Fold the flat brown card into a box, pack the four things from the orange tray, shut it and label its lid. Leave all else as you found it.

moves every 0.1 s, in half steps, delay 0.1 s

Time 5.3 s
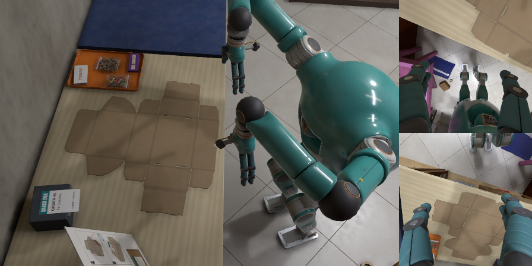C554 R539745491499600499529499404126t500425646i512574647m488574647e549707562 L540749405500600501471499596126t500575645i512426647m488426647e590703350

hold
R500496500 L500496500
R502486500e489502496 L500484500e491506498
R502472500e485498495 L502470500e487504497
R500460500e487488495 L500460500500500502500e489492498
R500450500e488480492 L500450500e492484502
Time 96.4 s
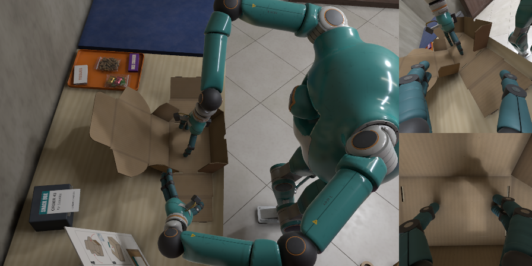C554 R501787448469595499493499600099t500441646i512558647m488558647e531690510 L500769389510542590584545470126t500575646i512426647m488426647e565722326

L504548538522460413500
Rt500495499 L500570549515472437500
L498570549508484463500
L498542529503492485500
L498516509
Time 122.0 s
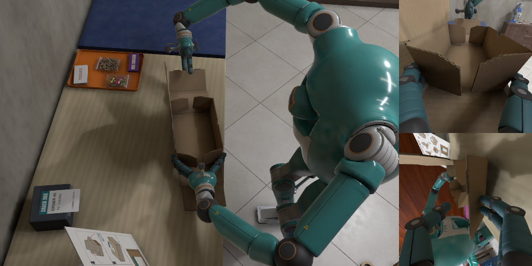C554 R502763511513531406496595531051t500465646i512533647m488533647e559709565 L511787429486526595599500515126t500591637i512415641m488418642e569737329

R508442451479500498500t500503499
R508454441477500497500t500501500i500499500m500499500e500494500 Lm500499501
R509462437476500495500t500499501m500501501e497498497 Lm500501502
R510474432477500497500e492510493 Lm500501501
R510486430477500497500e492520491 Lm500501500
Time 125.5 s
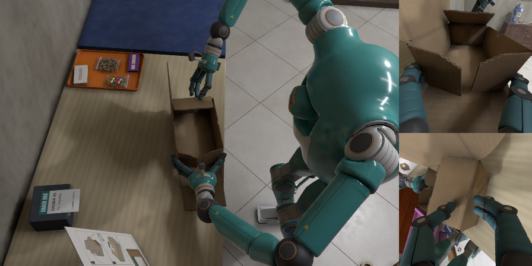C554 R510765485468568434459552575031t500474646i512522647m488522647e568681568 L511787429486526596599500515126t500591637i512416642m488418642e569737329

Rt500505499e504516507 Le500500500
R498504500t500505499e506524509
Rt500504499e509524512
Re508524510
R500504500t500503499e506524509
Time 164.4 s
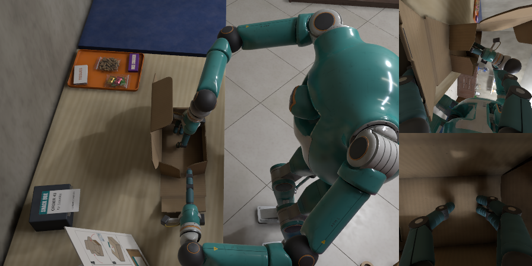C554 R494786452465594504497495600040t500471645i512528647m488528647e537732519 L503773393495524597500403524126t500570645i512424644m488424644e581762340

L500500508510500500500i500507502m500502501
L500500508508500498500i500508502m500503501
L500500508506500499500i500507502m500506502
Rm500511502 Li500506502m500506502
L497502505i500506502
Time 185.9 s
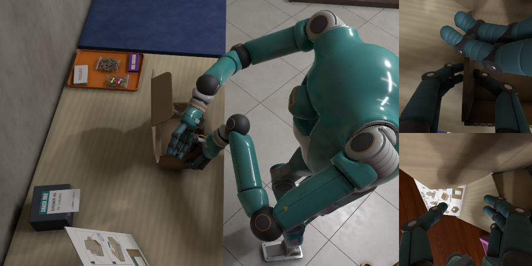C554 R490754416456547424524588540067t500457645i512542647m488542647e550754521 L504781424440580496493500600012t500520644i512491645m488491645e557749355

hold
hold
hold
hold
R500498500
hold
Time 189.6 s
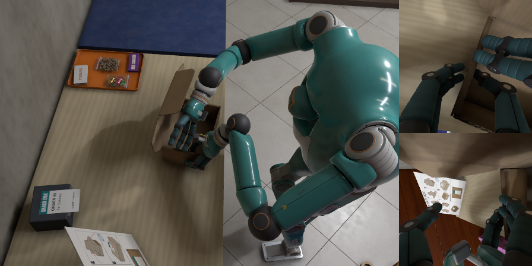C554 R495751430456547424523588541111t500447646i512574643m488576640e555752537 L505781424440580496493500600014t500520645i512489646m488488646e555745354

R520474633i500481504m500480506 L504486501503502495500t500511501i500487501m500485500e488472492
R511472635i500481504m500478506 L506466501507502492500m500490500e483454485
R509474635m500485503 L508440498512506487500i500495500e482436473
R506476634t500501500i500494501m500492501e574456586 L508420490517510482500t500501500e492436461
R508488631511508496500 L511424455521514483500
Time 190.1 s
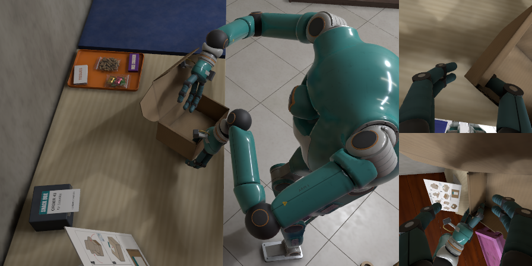C554 R500743466456547424523588541092t500446646i512555647m488555646e573741565 L506770425445583503496494600040t500532645i512476646m488475646e551732348

R510506631528518488500t500499500 L514442411524514487500i500499500
R513514626537524484500t500499500 L510458383517510486500t500497500
R516518623539526481500 L504466385511506485500t500497500
R515520626539526481500 L500480424504504489500t500496500
R513518626539526483500 L500494471t500496500
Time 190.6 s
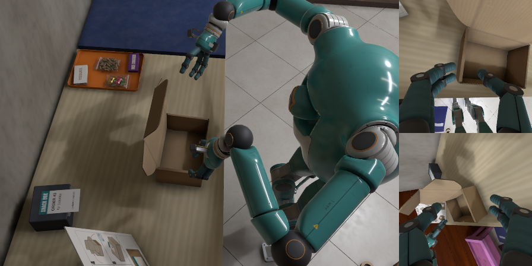C554 R503745500451570448542571557090t500446646i512553647m488553646e587720579 L508756401457588521502478597039t500530645i512475646m488474646e568721323

R513514626539526483500 L499502496500500498500
R514508624539526483500
R514502624539526483500
R514500624539526481500
R514498624539526481500
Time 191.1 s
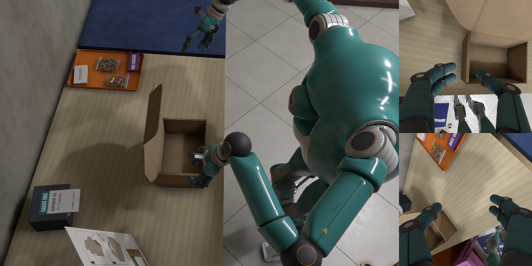C554 R507748534455589488565541564090t500446646i512553647m488553646e594700583 L508756399459589521502478597035t500527645i512475646m488474646e568721323

R514498624539524483500
R514498622539524483500
R514498620539526483500
R512498620539526483500
R512500620537524484500
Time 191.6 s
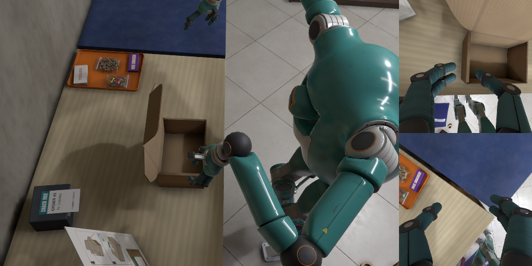C554 R511747568472591530583508555090t500446646i512553647m488553646e594693582 L508756399459589521502478597035t500527645i512475646m488474646e568721323

R514500624526516488500
R516500623513508495500
R512498585506504499500
R505498532
hold
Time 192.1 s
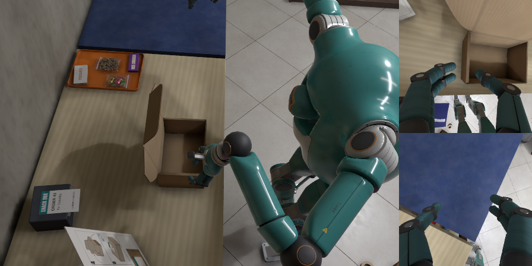C554 R514746596483587547589493545090t500446646i512553647m488553646e597687581 L508756399459589521502478597035t500527645i512475646m488474646e568721323

hold
R500502498
hold
hold
R500504498
hold
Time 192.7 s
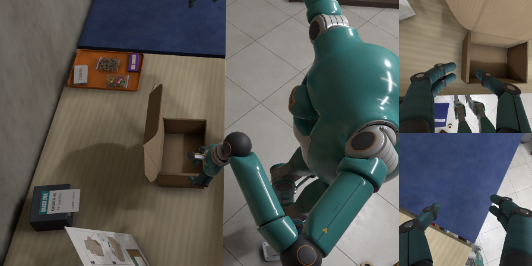C554 R514746596482586547589494545090t500446646i512553647m488553646e597687581 L508756399459589521502478597035t500527645i512475646m488474646e568721323

hold
hold
hold
B499497503
B497494508
B496491514
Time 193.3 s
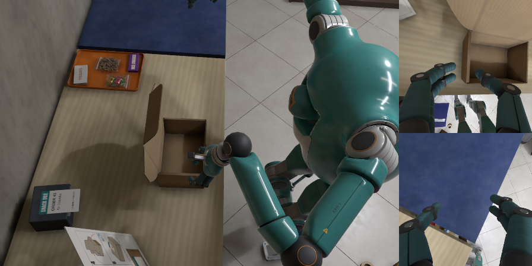C554 R512747595482586547588493546090t500446646i512553647m488553646e596687582 L509756399458589521501478597035t500527645i512475646m488474646e570721324

B495487518
B494484522
B492481527
B491478531
B490475535
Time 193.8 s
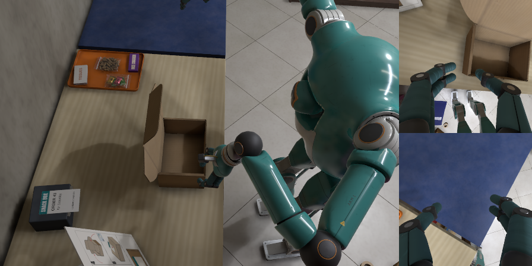C554 R502747594478586545584493554090t500446646i512553647m488553646e587687588 L516756398457589517492478597035t500527645i512475646m488474646e584721328

B489472539
B488470542
B488468545
B487466548
B487464550
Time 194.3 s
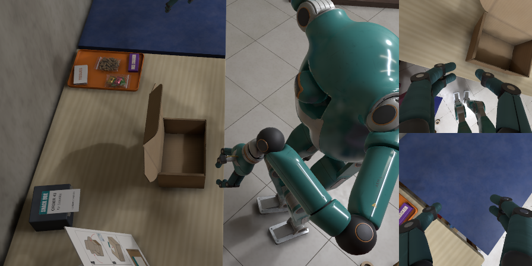C554 R485747588471586541574493567090t500446646i512553647m488553646e569687596 L530756398455589510477478595035t500527645i512475646m488474646e608721340

B486462552
B486461553
B485461555
R500500500 B485460555
B485460556
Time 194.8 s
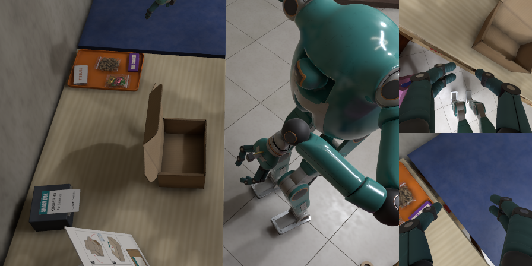C554 R464747578463586534559493580090t500446646i512553647m488553646e545687603 L547756401453589500458478588035t500527645i512475646m488474646e636721360

B486460555
B486461555
B486461554
B486462553
B486464550
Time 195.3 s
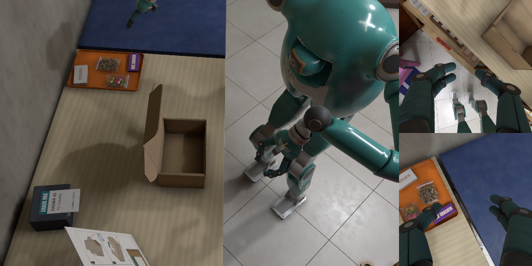C554 R446747564457586526541493591090t500446646i512553647m488553646e520687604 L564756407454589491441478578035t500527645i512475646m488474646e658721385

B486466548
B487467546
B489469543
B490472539
B490475535
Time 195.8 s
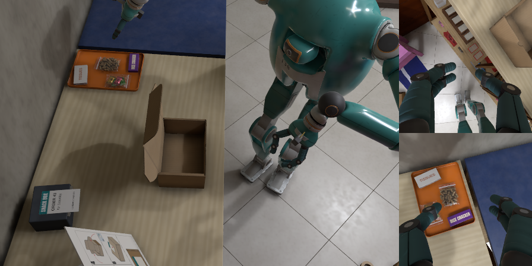C554 R433747549453587518526493596090t500446646i512553647m488553646e499687602 L576756415457589483429478567035t500527645i512475646m488474646e673721409

B491478532
B492480528
B493483523
B494487518
B496490514
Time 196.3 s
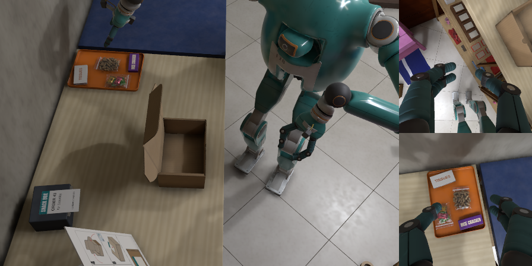C554 R427747540452587513516493599090t500446646i512553647m488553646e488687599 L582756420459589479422478559035t500527645i512475646m488474646e679721424

B497493510
hold
hold
hold
hold
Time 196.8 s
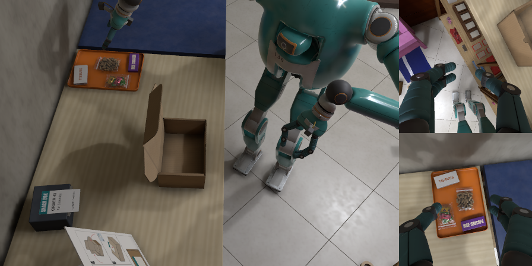C554 R426747538451587513514493599090t500446646i512553647m488553646e486687598 L583756421459589478421478558035t500527645i512475646m488474646e680721426

hold
R508532478498496490500t500501500i500499500m500498500
R515562454496492480500t500510500i500491500m500489500
R518578441495490477500t500512500i500489500m500487500
R516574441495490477500i500489500m500494500
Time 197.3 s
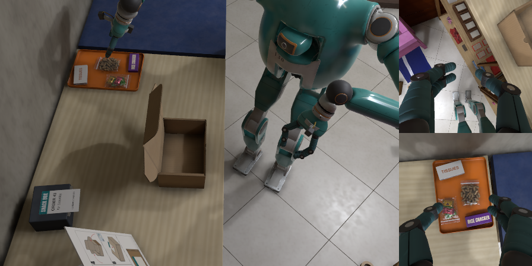C554 R429757531461592508509495599075t500453646i512546647m488545646e482702594 L583756421459589478421478558035t500527645i512475646m488474646e680721426

R519574445495490477500t500505500i500495500m500496500
R518568449495490478500t500494500i500499500
R511546467497494486500t500498500i500497500m500494500
R505522485497498495500t500502500i500499500m500498500
Rt500504500i500498500m500499500
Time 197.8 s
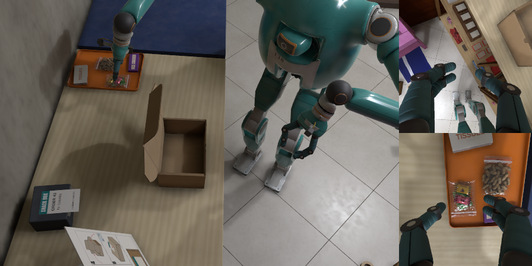C554 R432772520476597503502497600068t500455646i512540647m488539646e480715585 L583756421459589478421478558035t500527645i512475646m488474646e680721426

R502502500t500508499i500495499m500496500
Rt500502500i500500499m500501500
Ri500501500
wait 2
R498498500
R498496500
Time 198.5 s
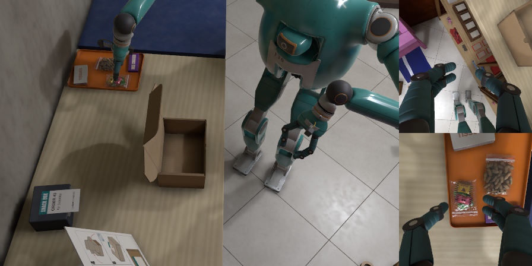C554 R432772520476597502502498600064t500459646i512540647m488540646e480716585 L583756421459589478421478558035t500527645i512475646m488474646e680721426

hold
hold
hold
R501526506500502500500
R501552514
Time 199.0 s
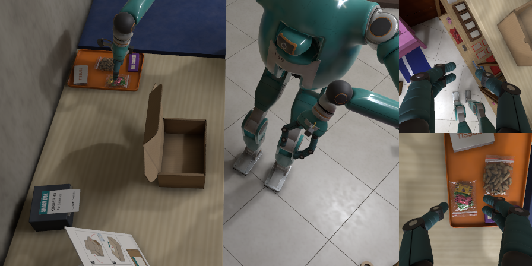C554 R432773520476597502503498600064t500459646i512540647m488540646e480716585 L583756421459589478421478558035t500527645i512475646m488474646e680721426

R501564512
R501558506500502500500
R502544502
R500528502
Rt500499500
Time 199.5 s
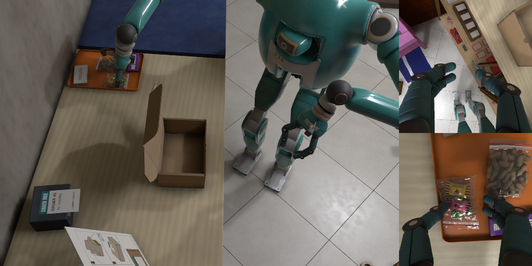C554 R432785522475597502504499600063t500460645i512540647m488540646e481721586 L583756421459589478421478558035t500527645i512475646m488474646e680721426

R503516503
Rt500498500
hold
Rm500501501
Rt500498501m500502501
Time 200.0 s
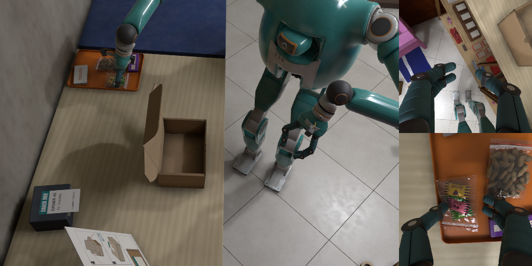C554 R432785522475597502504499600063t500459645i512540647m488539646e481721586 L583756421459589478421478558035t500527645i512475646m488474646e680721426

hold
Rm500502501
hold
R502514502t500504501i500495500m500496501
R502508502t500512500i500488500m500488501
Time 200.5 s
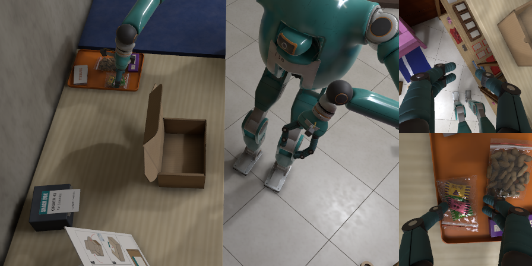C554 R432785522475597502504499600063t500460645i512539647m488539646e481721586 L583756421459589478421478558035t500527645i512475646m488474646e680721426

R502504502i500488500
Rt500512500i500488500m500488500
Rt500512500i500489500m500487500
Rt500503499i500497499m500497499
Rt500508498i500494499m500494499
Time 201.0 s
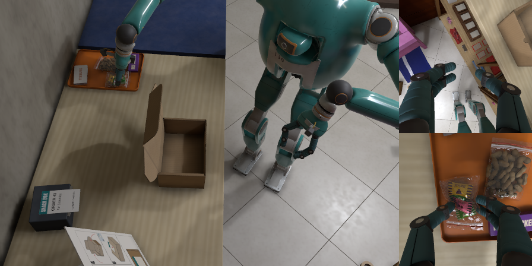C554 R432785522476597503504498600035t500473646i512525647m488526647e481721586 L583756421459589478421478558035t500527645i512475646m488474646e680721426

Rt500512497i500491498m500491498
R500504502
Ri500493498
Rt500507498i500493498m500495499
Rt500506498i500494499m500496499
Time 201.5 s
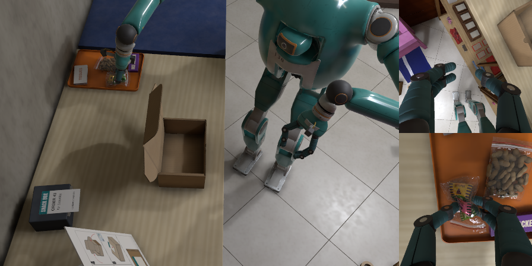C554 R432785522476597503504498600018t500482644i512518645m488518645e481721586 L583756421459589478421478558035t500527645i512475646m488474646e680721426

Rt500505499
Rt500502500i500498500m500499500
Rt500499501i500500501m500501501
hold
R500500500t500499501
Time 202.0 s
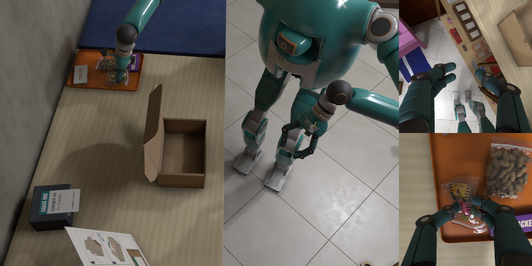C554 R432785522476597503504498600016t500484644i512516646m488516645e481721586 L583756421459589478421478558035t500527645i512475646m488474646e680721426

R500492500t500499501m500501501
R500478500t500499501i500499500m500501501
R498456500
R498434500
R498414498
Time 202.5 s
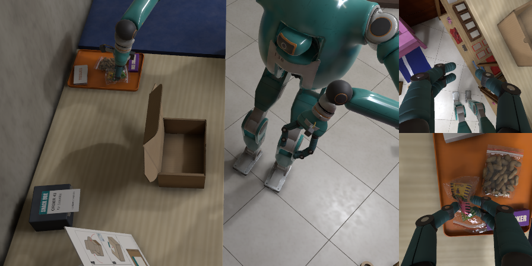C554 R432776522476597503504498600019t500481645i512516646m488518646e480716587 L583756421459589478421478558035t500527645i512475646m488474646e680721426

R498412498
R500444500
hold
hold
Ri500500501
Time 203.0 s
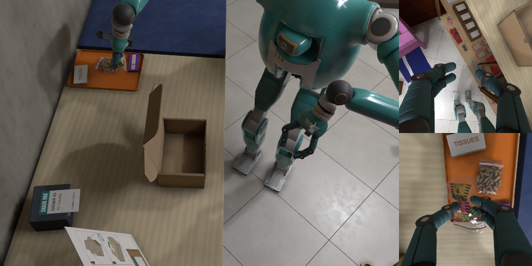C554 R432764522476597503504498600018t500481645i512516646m488518646e480710587 L583756421459589478421478558035t500527645i512475646m488474646e680721426

hold
hold
Ri500499499
hold
hold
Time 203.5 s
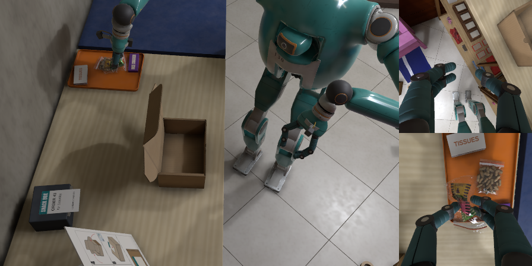C554 R432764522476597503504498600018t500482645i512517647m488518646e480711587 L583756421459589478421478558035t500527645i512475646m488474646e680721426

hold
hold
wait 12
R507500494
R548492475501500506500
R595486455502498510500
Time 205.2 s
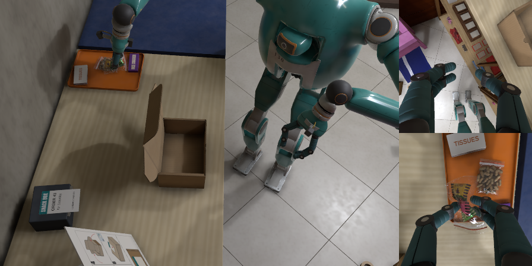C554 R434764521475597503504498600018t500482645i512517646m488518646e480711587 L583756421459589478421478558035t500527645i512475646m488474646e680721426

R617480446503498512500
R619480444503498512500
R616480442503498512500e490518445
R616482442503498512500e489498431
R619482444503498514500e490482416
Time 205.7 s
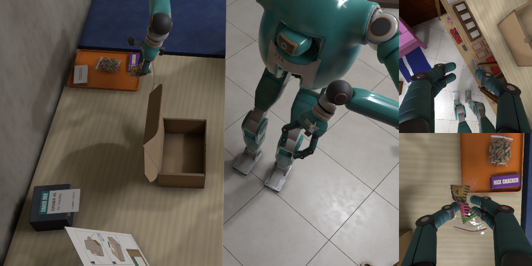C554 R465760507464593505502496600018t500482645i512517646m488518646e478713575 L583756421459589478421478558035t500527645i512475646m488474646e680721426

R619480444501498512500e495476401
R617482444503498512500e500474387
R615480445503498512500e511468373
R609480436503498512500e526458363
R596486424502498510500e540450363
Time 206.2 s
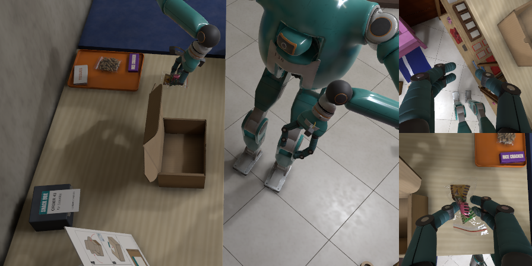C554 R496755492453588506501494600018t500482645i512517646m488518646e480705543 L583756421459589478421478558035t500527645i512475646m488474646e680721426

R559492401501500506500e550438379
R522502383500500502500e554436398
R501502371498500500500e562436409
R496504370498500500500e567456414
R496500368e570486417
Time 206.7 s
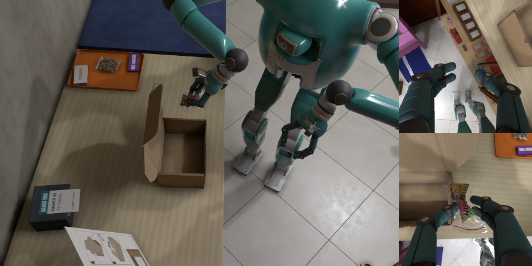C554 R507754462450586507501493600018t500482645i512517646m488518646e496689515 L583756421459589478421478558035t500527645i512475646m488474646e680721426

R495506370498498500500
R483512381
R469518396
R456546421498498492500
R447582452496500482500
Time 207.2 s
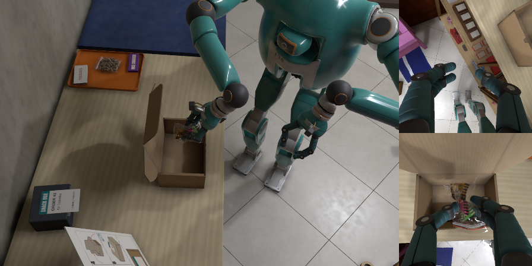C554 R503757431451587507501493600018t500482645i512517646m488518646e514696497 L583756421459589478421478558035t500527645i512475646m488474646e680721426

R454612477494500471500
R472626494494500462500
R490602502495500468500
R497558503496500482500
R500522500
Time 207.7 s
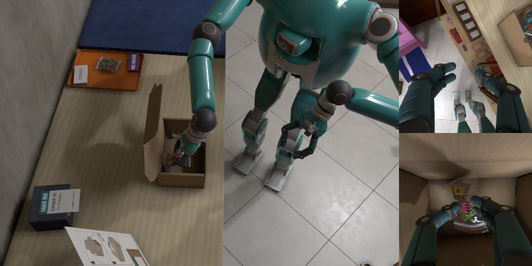C554 R496784426474596504501496600018t500482645i512517646m488518646e515712497 L583756421459589478421478558035t500527645i512475646m488474646e680721426

R500508502500500498500
hold
hold
hold
hold
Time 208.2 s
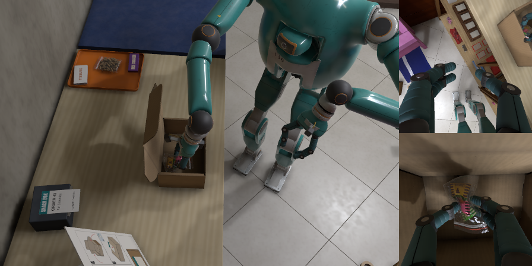C554 R496785426475597503501497600018t500482645i512517646m488518646e515713497 L583756421459589478421478558035t500527645i512475646m488474646e680721426

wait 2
Rt500499500m500501500
Rt500496500i500504500m500504500
Rt500492500i500508500m500508500
Rt500492500i500510500m500508500
hold
Ri500504500
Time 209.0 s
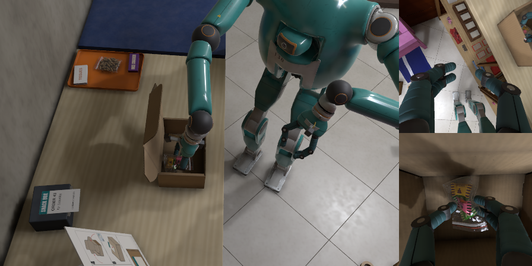C554 R496785426475597503501497600035t500473645i512526646m488526646e515713497 L583756421459589478421478558035t500527645i512475646m488474646e680721426

hold
hold
R504476499502500508500
R514428499504498526500
R524390497504498538500
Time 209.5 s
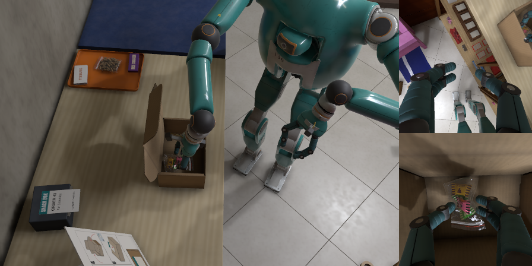C554 R497778426467594504501496600037t500472645i512527646m488527646e515708497 L583756421459589478421478558035t500527645i512475646m488474646e680721426

R531378500504498536500
R529404500504500526500
R514450499
hold
hold
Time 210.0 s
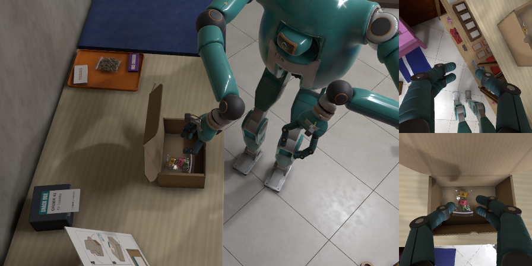C554 R502759426450586506501493600037t500472645i512527646m488527646e518697495 L583756421459589478421478558035t500527645i512475646m488474646e680721426

hold
hold
hold
hold
hold
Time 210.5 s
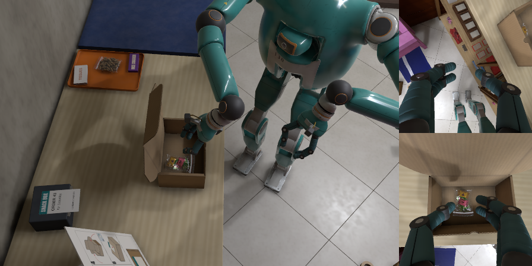C554 R502759426450587506501493600037t500472645i512527646m488527646e518697495 L583756421459589478421478558035t500527645i512475646m488474646e680721426

hold
hold
hold
hold
hold
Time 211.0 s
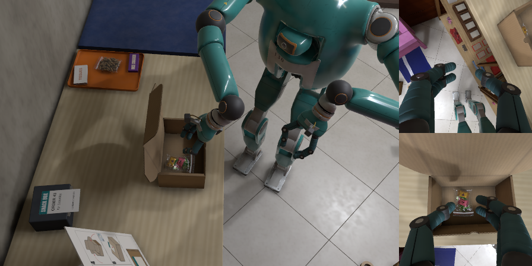C554 R502759426450587506501493600037t500472645i512527646m488527646e518697495 L583756421459589478421478558035t500527645i512475646m488474646e680721426

hold
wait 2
R533488532t500494500i500506500m500506500
R561478565t500485500i500514500m500515500
R546480592t500481500i500519500m500519500
R520492610m500515500
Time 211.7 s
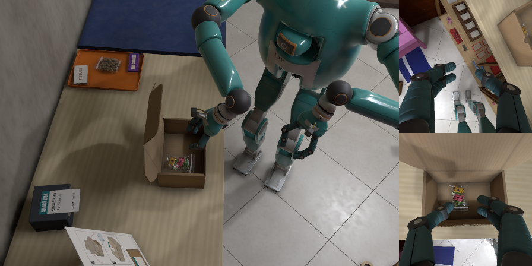C554 R510756435450586506501494600056t500463646i512536647m488536647e509692501 L583756421459589478422478558035t500527645i512475646m488474646e680721426

R503498620t500492500
R502498622
R504496622502502498500
R503496620e452478570
R501496618e464460569
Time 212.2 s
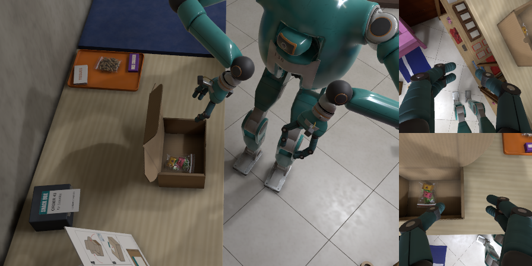C554 R511754467450586505501495600078t500452646i512547646m488547646e492687520 L583756421459589478422478558035t500527645i512475646m488474646e680721426

R492498616e465464575
R456504600501504496500e456486598
R415520582502504491500e452502619
R392520568502504489500e460502629
R392522566499504488500e471508633
